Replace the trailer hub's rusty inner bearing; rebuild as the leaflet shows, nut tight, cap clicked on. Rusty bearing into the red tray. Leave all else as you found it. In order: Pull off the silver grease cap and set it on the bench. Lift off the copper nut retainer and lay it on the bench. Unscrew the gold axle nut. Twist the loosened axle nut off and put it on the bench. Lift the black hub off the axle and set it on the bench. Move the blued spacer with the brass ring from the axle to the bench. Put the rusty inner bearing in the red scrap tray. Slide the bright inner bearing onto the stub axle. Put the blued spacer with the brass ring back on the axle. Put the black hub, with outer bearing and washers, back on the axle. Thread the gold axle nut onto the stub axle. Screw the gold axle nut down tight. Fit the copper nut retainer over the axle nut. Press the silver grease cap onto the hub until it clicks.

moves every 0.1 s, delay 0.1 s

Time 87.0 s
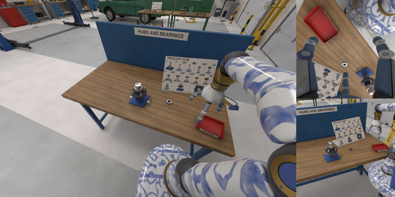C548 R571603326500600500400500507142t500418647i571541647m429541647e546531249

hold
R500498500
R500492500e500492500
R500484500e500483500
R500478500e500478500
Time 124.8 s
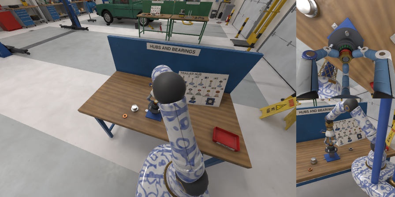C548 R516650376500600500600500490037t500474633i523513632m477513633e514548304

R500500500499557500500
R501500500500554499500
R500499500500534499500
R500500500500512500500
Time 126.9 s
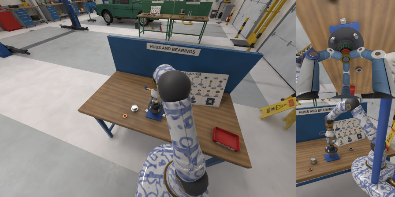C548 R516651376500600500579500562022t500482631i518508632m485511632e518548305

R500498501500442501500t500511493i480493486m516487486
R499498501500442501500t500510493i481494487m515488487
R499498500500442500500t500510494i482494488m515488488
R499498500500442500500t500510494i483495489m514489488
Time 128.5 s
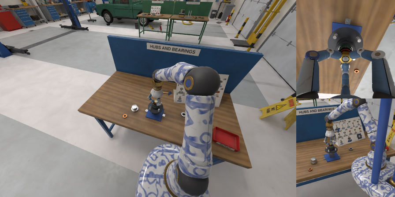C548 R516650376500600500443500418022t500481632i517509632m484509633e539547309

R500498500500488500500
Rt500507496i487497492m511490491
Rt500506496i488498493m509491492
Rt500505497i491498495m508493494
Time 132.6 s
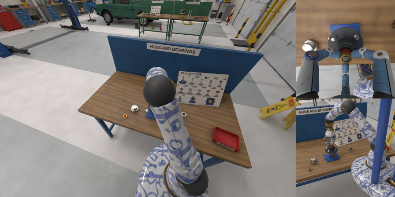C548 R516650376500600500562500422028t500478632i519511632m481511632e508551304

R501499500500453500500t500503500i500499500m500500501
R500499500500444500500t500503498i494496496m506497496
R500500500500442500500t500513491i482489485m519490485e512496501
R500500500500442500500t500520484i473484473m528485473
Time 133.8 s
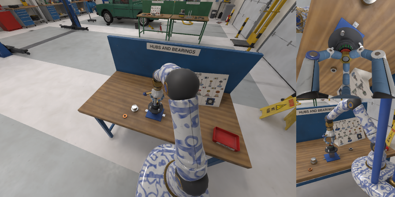C548 R516650376500600500515500599022t500481631i518508632m485511632e524546306

R500498500500442500500i482495488m514488488
R500498500500442500500t500509494i482496489m513488489
R500498500500443500500
R500498500500442500500
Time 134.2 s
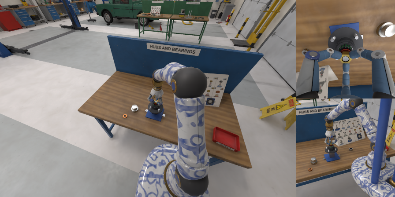C548 R516650376500600500443500582022t500481631i517508632m484510632e529546307

R500499500500442500500
R500499500500442500500i484496490m513489489e509501502
R500499500500443500500
R500499500500442500500
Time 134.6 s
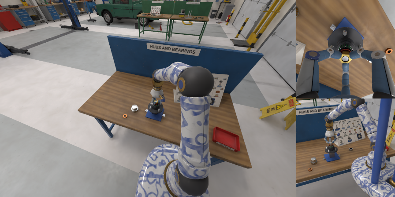C548 R516650376500600500400500500022t500480632i516509632m484510632e534546308

R500499500500442500500
R500499501500442500500
R500499501500446500500
R500499501500466500500
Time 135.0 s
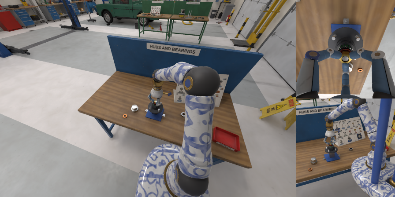C548 R516650376500600500427500432022t500480632i516509632m484510632e539547309

R500499501500488500500m514488488
hold
hold
R500500500500500500500
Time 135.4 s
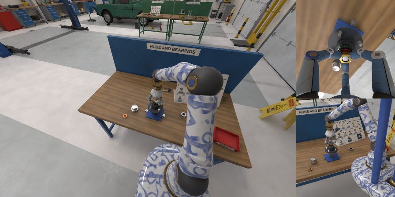C548 R516650376500600500461500408022t500481632i516510632m484510632e542547310

hold
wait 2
R500499501500501500500t500509494i487495492m512490490
R500499501500503500500t500504498i494498497m505495496
R500499501500507500500t500499500i500500501m500500501
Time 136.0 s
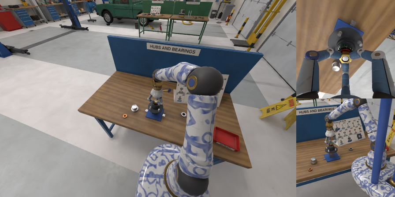C548 R516650376500600500461500408022t500481632i516510632m484510632e542547310

R500499501500513500500i501501500m499500500
R500499500500530500500t500498500i501501500m498501500
R500500500500548500500t500497500i501501499m498501499
R499500500500556500500t500495500i503502499m496502499
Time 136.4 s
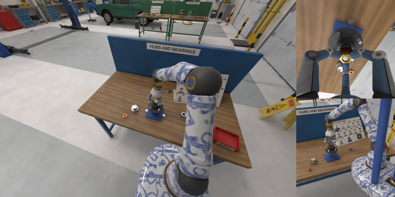C548 R516650376500600500440500420026t500479632i518511633m482511633e540547309

R499499500500557500500t500495500i504503499m495502499
R500499500500558500500i504503500m496502500
R500500500500558500500
R500500500500558500500t500500501i501500501m500500501
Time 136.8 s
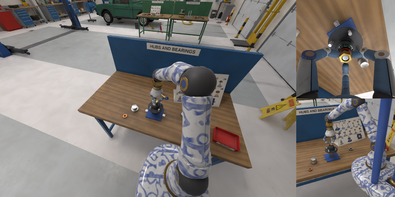C548 R516649376500600500400500491036t500474632i522513632m478513632e535546308

R500500500499557500500
R500500500499558500500
R500500500500558500500
R500499500500557500500
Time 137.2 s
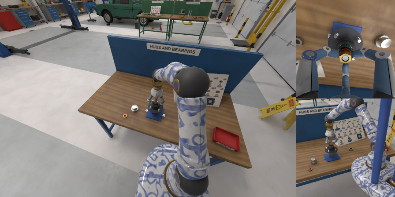C548 R516650376500600500429500570037t500474633i523513633m477513633e530546307

R501499500500557500500
R500500500500558500500
R500500499500557500500
R500500499500557500500
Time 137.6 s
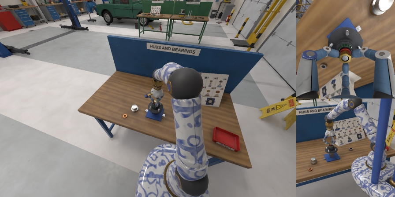C548 R516649376500600500506500600036t500474633i523513633m478513633e525546306

R500500500500557500500
R500500500500557500500e483503498
R500500500500558500500
R500500500500558500500
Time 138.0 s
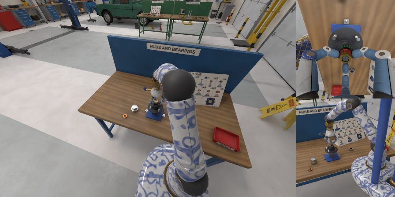C548 R516649376500600500579500561036t500474633i523513633m478513633e519547305

R500500500500557500500
R500500500500557500500
R500500500499557499500
R500500500499557499500
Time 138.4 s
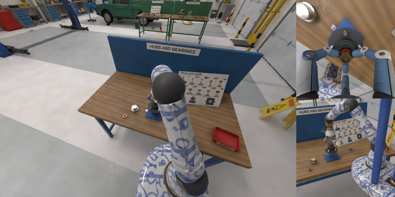C548 R516649376500600500598500480036t500474633i523513633m478513633e513548304

R500500500500553500500
R500499500501534500500
hold
R500500500500502500500
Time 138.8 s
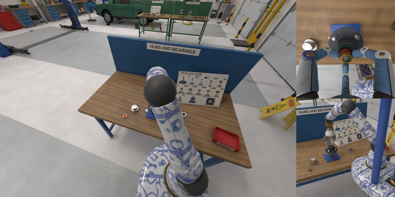C548 R516649376500600500561500421036t500474633i523513633m478513633e508550303

hold
Rt500503500i498499500m503499500
R500500500500499500500t500505500i496497500m505498500
R500500500500498500500t500505500m505497500
R500500500500495500500t500504500i496497500m504497500
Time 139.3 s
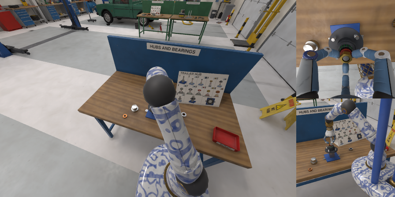C548 R516649376500600500560500420032t500476633i521512633m479512633e508550303

R500499500500489500500t500503500i496498500m503498500
R500499500500470500500t500501500i499500500m501499500
R500500500500452500500t500508494i487492491m513493491
R500500500500444500500t500515488i478486480m523487480
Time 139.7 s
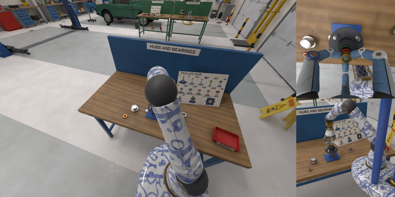C548 R516649376500600500576500435026t500480633i519511633m482510634e510550304

R500499500500442500500t500520484i473483473m528484472
R500498500500440500500t500518486i474486476m526485475
R500497500500441500500t500515489i475490480m522484479
R500497500500442501500t500514490i476492482m520485481
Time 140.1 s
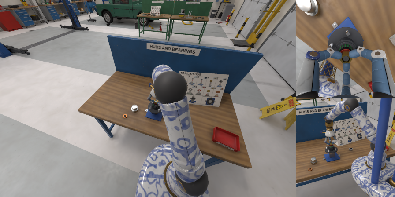C548 R516650376501600500599500515022t500482631i519507632m485511632e516548304

R500497500500442501500t500512492i478493484m518485483
R500497501500442500500t500511493i479494486m517486485
R500497500500442500500t500510494i481495488m515487487
R500497500500441501500t500509494i482496488m514487487
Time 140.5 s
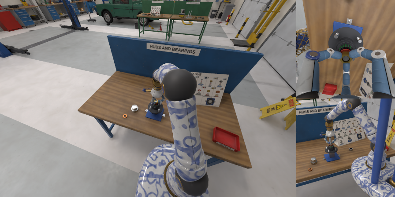C548 R516650376501600500552500585022t500482631i518507632m485511632e522547305

R500497500500441501500t500508494i483496489m514488488
R500497500500441500500t500508495i484497490m513489489
R500497499500442500500m513489489
R500497499500442500500i486496491e509499500
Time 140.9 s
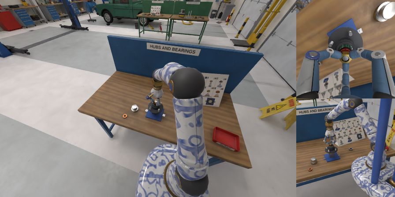C548 R516649376500600500468500595022t500481632i517508632m484510633e528546306

R500497499500442500500
R500497499500441500500
R501497499500441500500
R501497500500442500500t500508494i488495492m513491489
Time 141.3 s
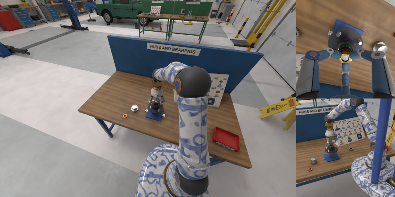C548 R516649376500600500407500537022t500480632i516510632m483509633e532546307

R500497500500446500500
R500500500500466500500t500509494m513490489
R500500499500487500500t500510494i486494491m515490488
Rt500511493i485493489m516489486
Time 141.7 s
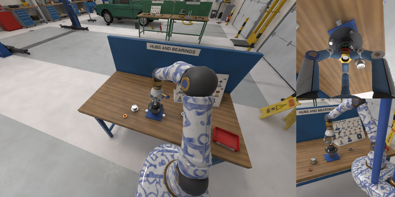C548 R516648376501600500406501466022t500480632i516509631m483509632e537546308

R500500500
R500499500t500510494i486494491m514490488
R500491500t500512493i484493489m516488486
R500483499t500513492i483492488m517488485
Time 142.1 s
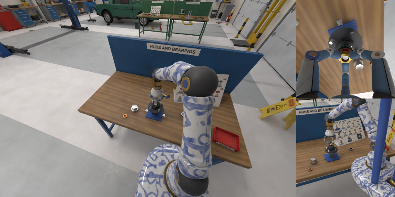C548 R516648376501600500407501464022t500480632i516509631m484509632e537546308

R497477498
R491477497
R480485492
R470495488
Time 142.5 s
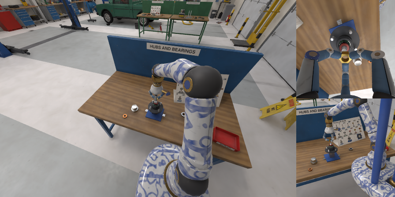C548 R514640375500600501407501464022t500480632i516509631m484509632e536544304

R460503484
R455508482
R454515481
R456522482
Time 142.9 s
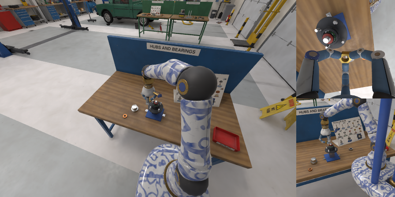C548 R498640369501600500407501464022t500480632i516509631m484509632e531543302

R460529484t500513491m518486483
R465535486t500515490i480490485m520485481
R472541489500500501500t500517488i478489482m522484478
R477545491t500518487i477489481m523484477
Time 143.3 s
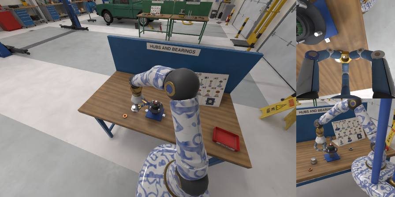C548 R481652362501600500407501464022t500480632i516508631m484509632e522547306

R483549493m522484477
R489550495
R494549497e482523516
R497543499t500517488i477490482m521483478
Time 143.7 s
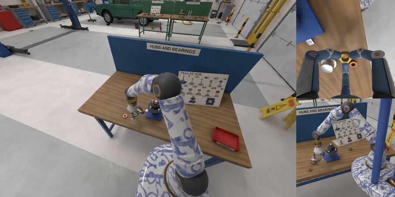C548 R473673359501600500407500464022t500480632i517508631m485509632e514556314

R499533499
R501521500
R501512500i478490483m520483479
R500506500t500515489i480491485m518484481
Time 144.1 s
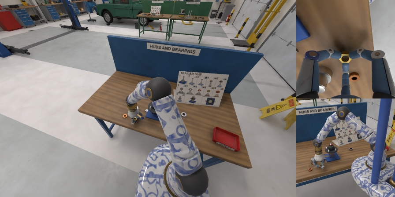C548 R472688358500600500407500464022t500480632i517508631m485509632e509564319

Rt500512493i484494490m514486486
Rt500513492i482493489m516485484
Rt500516490i480491486m519484481
Rt500518488i477490483m521483478
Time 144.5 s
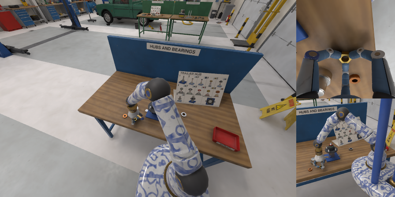C548 R472689359500600500407500464022t500480632i517508631m484509632e509565320

R500500500m521483477
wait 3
R500501500t500516490i480491486m519485481
R501502500500499500500t500507496i491496495m509492493
Rt500499500i499500500m500500501
R501502500500498500500i501500500m499500500
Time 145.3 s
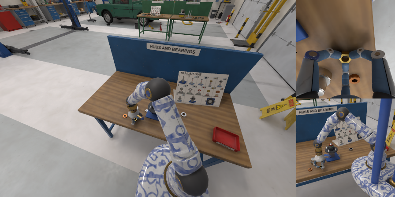C548 R472689359500600500407500464022t500480632i517508631m484509632e509565320

Rt500498500i502501500m498501500
R500500500500499500500t500498500i502501500
R500494500t500495500i504502500m496502500
R500486500t500494501i505504501m493504500
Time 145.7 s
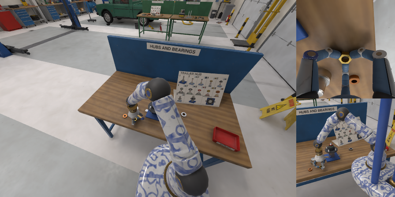C548 R472689358500600500408500462027t500477632i519509631m482510632e509565320

R500477500500501500500t500496501m495503500
R500471500
R500471500500501500500
R500475500499501500500
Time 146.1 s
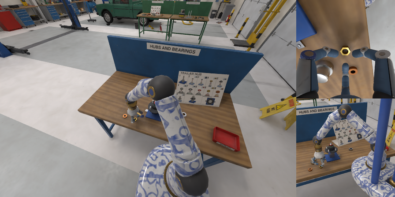C548 R472679358500600501407500463038t500472633i523513632m477513632e512560317

R500479500499501500500
R500482500500501500500
R501489500
hold
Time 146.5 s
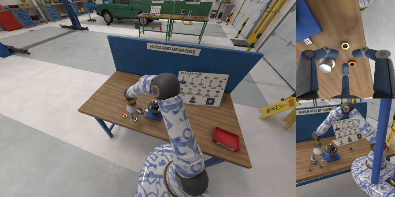C548 R472670358500600500407500464038t500472633i523513632m477513632e514555313

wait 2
Ri500501501m499501501
Rt500494506i506504506m494504506
Rt500479513i520512514m480512514
Rt500458515i532519515m468519515
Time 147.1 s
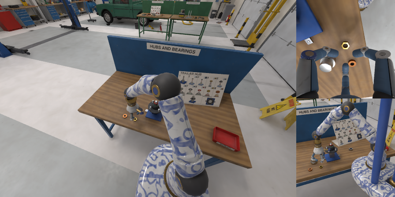C548 R472670358500600500407500464041t500471634i524514634m476514634e514555313

Rt500455509i538522509m462522509
Rt500466501i530517501m470517501
Rt500483498i518510498m482511498
Rm492505498
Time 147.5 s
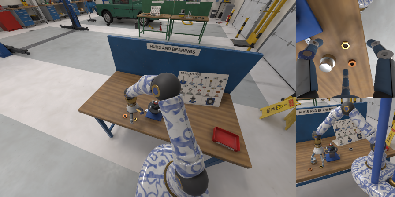C548 R472670358500600500407500464131t500425648i563536648m437536648e514555313

hold
R500498500t500505500i498499500m502498500
R500491500t500511500i492496500m508495500
R501483500t500512500i490494500m510494500
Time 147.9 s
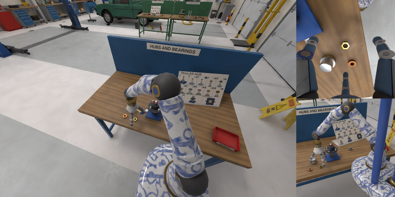C548 R472670358500600500407500464142t500419647i570540647m430541647e514555313

R503475501500498500500t500510499i491495499m509495499
R504470502500497500500t500507499i491495499m509495499
R507469503500496500500t500505500i490494500m510494500
R510470504499494500500t500505500i489494500m511494500
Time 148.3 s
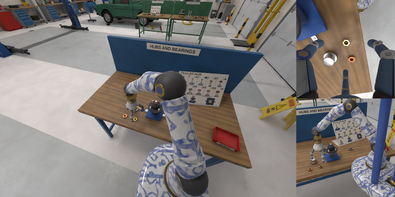C548 R473660359500600501407500462118t500433647i558534646m442534646e517550309

R513472505499494500500t500505500i489493500m511494500
R516474506500494500500t500507500i490494500m511494500
R519476508500494499500t500508500i489494500m511494500
R522479509500494499500t500508500i495497500m504497500
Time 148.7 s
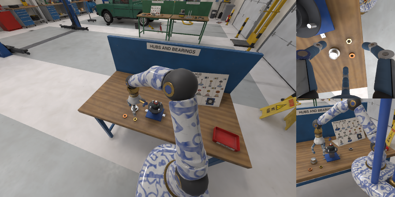C548 R479648361500600500411500455095t500440647i546526646m454527646e523546305

R524482510499494500500t500508500i496498500m504497500
R526485510499494500500t500509500i498499500
R527488511500495500500t500509500
R528491511500495500500t500504500i492495499m508495499
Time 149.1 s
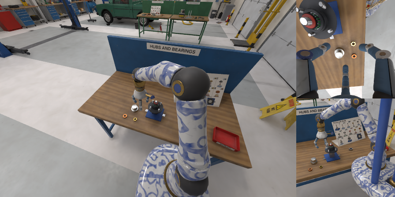C548 R489640365500600500415500447079t500450647i540523647m460523646e529544303

R529493512500494499500t500517497i475485493m525486493
R530495512500494499500t500505499i495497499m505497499
R530496512500494500500t500499500i506504501m494504501
R529498512500495500500
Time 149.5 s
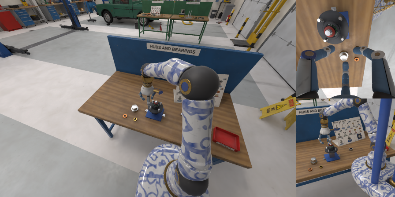C548 R501637370500600500420500440045t500463645i524514643m476514643e534543302

R528502512500496500500t500495501
R526508510
R520518507
R511527504i501500500
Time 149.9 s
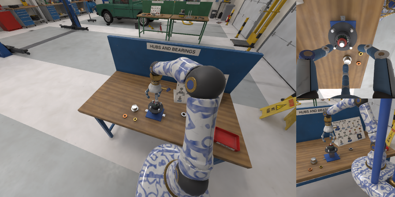C548 R513638375500600500424499435071t500456647i537522646m463522646e538544304

R504534502
R501537501
R500531500
R499521500
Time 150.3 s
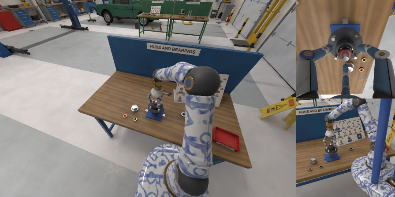C548 R516652376500600499424499435072t500456647i538522646m462522646e539548310

R500511499
R501506499
R501502500
R500501500
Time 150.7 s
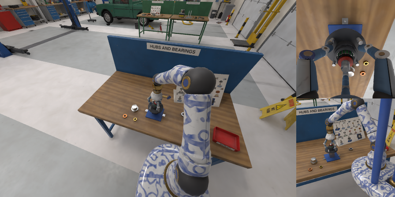C548 R516658376500600500424500435072t500456647i538522646m462522646e539550313

hold
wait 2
Rt500506500i495497500m505497500
Rt500511500i491495500m509495500
Rt500517496i480488494m520488494
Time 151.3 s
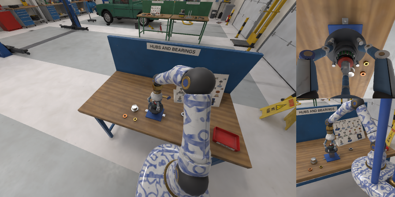C548 R516658376500600500424500435071t500457647i538522646m463522646e539550313

Rt500532487i462478480m538478480
Rt500542477i451472464m549471463
Rt500541478i452473465m548472464
Rt500540479i453473466m548472465
